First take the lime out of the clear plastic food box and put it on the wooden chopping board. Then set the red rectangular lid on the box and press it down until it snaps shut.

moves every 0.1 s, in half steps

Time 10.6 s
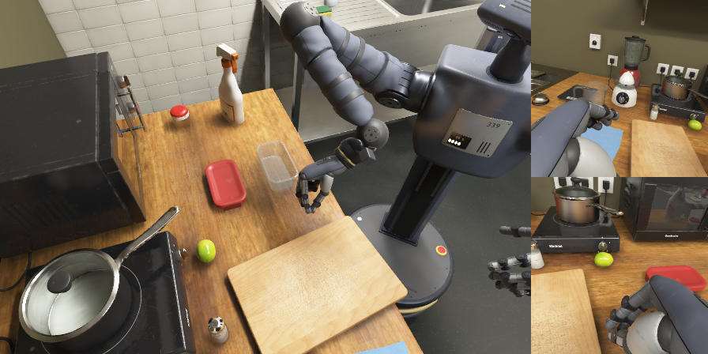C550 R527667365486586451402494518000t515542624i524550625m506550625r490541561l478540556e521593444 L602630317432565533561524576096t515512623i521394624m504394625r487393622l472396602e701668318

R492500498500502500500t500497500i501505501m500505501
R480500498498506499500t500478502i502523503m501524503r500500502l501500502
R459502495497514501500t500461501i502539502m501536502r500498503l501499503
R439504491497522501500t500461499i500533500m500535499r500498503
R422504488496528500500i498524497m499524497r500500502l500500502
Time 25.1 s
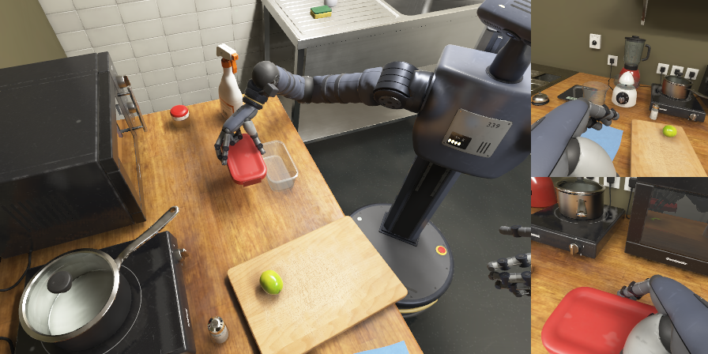C550 R486667409515588454405500468095t514491624i524602626m506601625r490543556l478541551e535676493 L601630317432565533561524576096t515512623i521394624m504394625r487393622l472396602e701668318

R566504521
R542504515
R521502507
R508502502
hold
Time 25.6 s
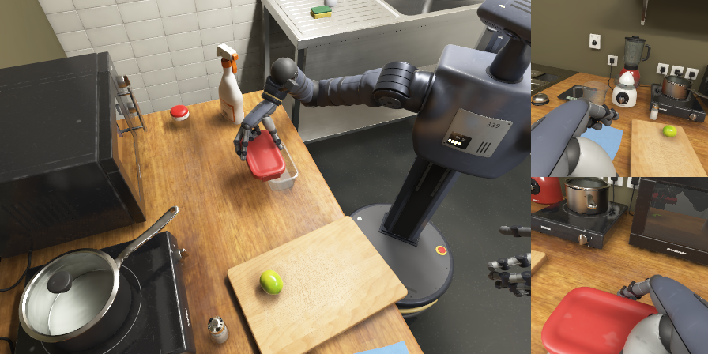C550 R496667413515588454405500468095t514491624i524602626m506601625r490543556l478541551e540681495 L601630317432566533561524576096t515512623i521394624m504394625r487393622l472396602e701668318

hold
R516502509496500491500
R533506519493500484500
R542510524491500483500
R538514522491500483500t500522504m500484500
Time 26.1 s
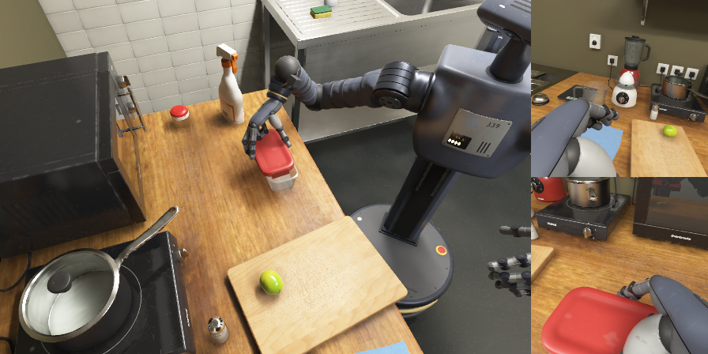C550 R503669416524583450406508468095t514491624i524602626m506601625r490543556l478541551e544685495 L602630317432566533561524576096t515512623i521394624m504394625r487393622l472396602e701668318

R523518513495500488500
R507522504
R502520501
R500516500
R502510497
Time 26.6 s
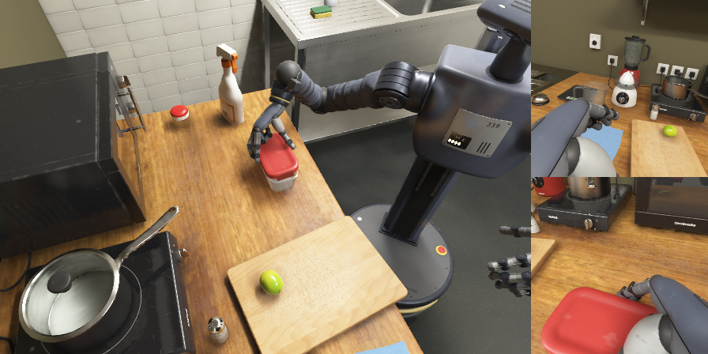C550 R505674417527581448406511468096t514490623i524601626m506600626r490543556l478541551e550689496 L602630317432566533561524576096t515512623i521394624m504394625r487393622l472396602e701668318

R501508494
R502504492
R502504492502500501500
R503504495505500503500
R502506497510500503500
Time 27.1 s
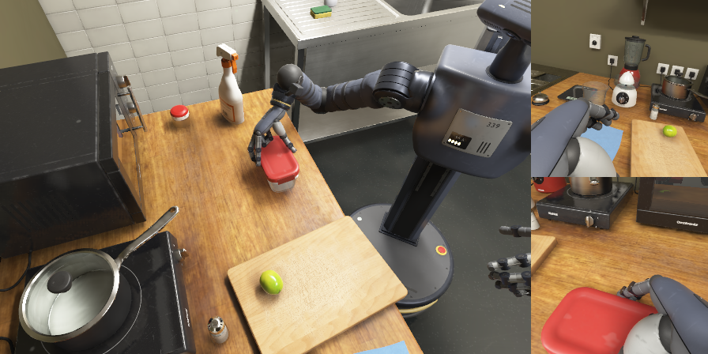C550 R506675416526582450406511468096t514490623i524601626m506600626r490543556l478541551e550689496 L601630317432566533561524576096t515512623i521394624m504394625r487393622l472396602e701668318

R502506497510500503500
R504506497508500502500
R504506500
R507504504502500501500
R507502504
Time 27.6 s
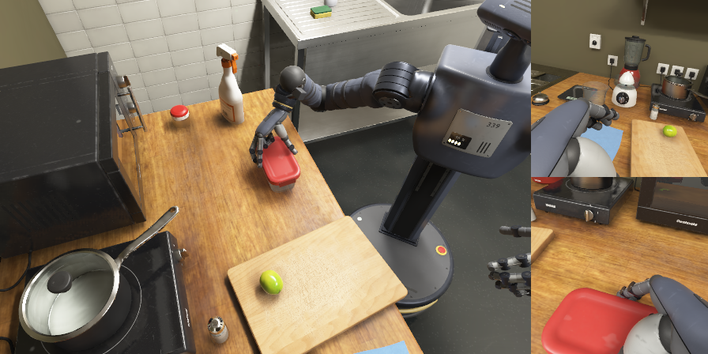C550 R507677416525586455406511469095t514490623i524600626m506600626r490543556l478541551e549687497 L602630317432566533561524576096t515512623i521394624m504394625r487393622l472396602e701668318

R508504502499500502500
R506506501498500508500
R506506501497500514500
R505506503494500515500
R503510502495500513500
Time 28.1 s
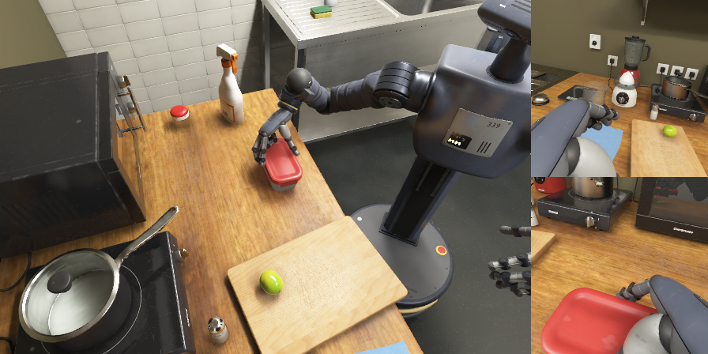C550 R508677416518586453405502468093t516490624i524599626m506598626r490543556l478541551e554691497 L602630317432565533561524576096t515512623i521394624m504394625r487393622l472396602e701668318

R498514499i499492502m500487500
R498516499
R498514499
Rt495523504
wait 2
R501518498t493523504i500491502
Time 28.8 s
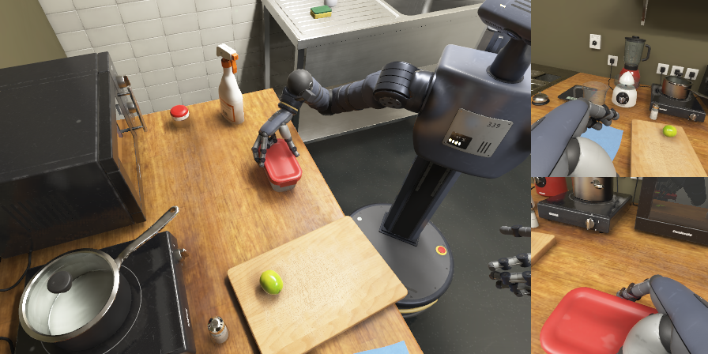C550 R508678416516586452405499468094t518490624i524600626m507598626r490543556l478541551e556692497 L602630317432565533561524576096t515512623i521394624m504394625r487393622l472396602e701668318

R501522498
R501526498
R501530498
R501534498502500501500t498528505i498490503m499488500
R501536498
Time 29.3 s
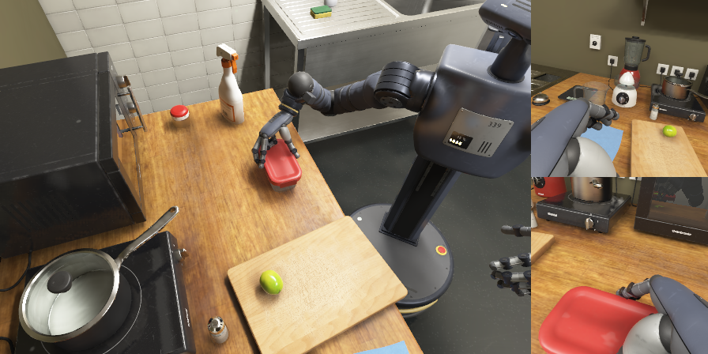C550 R508680416514586451405498469096t518488623i526601626m507599626r490543556l478541551e558693497 L602630317432565533561525576096t515512623i521394624m504394625r487393622l472396602e701668318

R499538497
R497536496
R497534496
hold
hold
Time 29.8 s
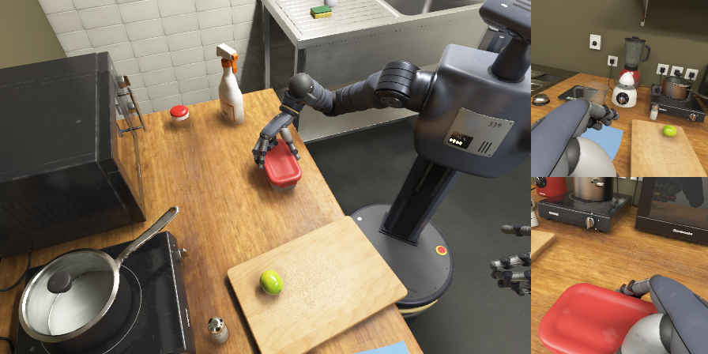C550 R508681416514586451405497468096t522490624i526604625m506600625r490543556l478541551e560694497 L603630318432565533561525576096t515512623i521394624m504394625r487393622l472396602e701668318

R497526496
R497520496
R497514496
R497508496
R497504496
